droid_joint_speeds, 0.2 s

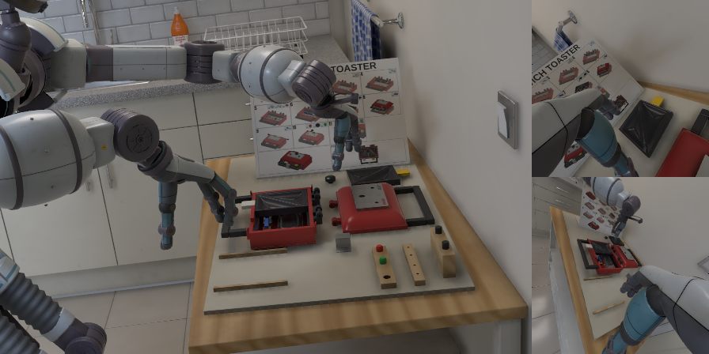R joints 94 93 -69 132 91 -50 -4, 519 -345 179, 0 0 -100, 74 67 0, 112, tips 21 -8 153, 30 124 155, 6 125 155. L joints 104 33 -82 87 45 -107 114, 840 210 95, 0 1 -100, -41 -91 0, 116, tips 21 10 153, 30 -126 155, 6 -126 155. Torso joints 435. Base. Camera 741 -1639 754, -6 93 -35, 99 2 -11

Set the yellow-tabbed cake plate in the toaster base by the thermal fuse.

[0.00, 0.00, 0.00, 0.00, 0.00, 0.01, 0.00, 0.06, 0.000, 0.000, 0.000, 0.000, 0.000, 0.000, 0.000, 0.000, 0.000, -0.04, -0.34, 0.07, -0.76, 0.03, -0.11, 0.32, 0.03, 0.000, 0.000, 0.000, 0.000, 0.000, 0.000, 0.000, 0.000, 0.000, 0.002, 0.000, 0.000, 0.00]
